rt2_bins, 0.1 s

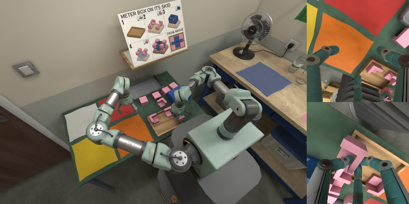R 334 -17 94, 0 0 -100, 1 100 0, 11, tips 0 -19 146, 10 6 144, -9 5 144. L 508 266 179, 0 0 -100, 86 -51 0, 89, tips 0 53 146, 46 -26 147, -45 -26 147. Base. Camera -45 387 993, 51 -29 -81, -50 -87 0

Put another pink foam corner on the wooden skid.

0 128 142 128 128 128 128 255 128 128 128 128 128 128 128 128 128 128 128 128 128 128 128 94 128 128 128 128 128 128 128 128 128 128 128 128
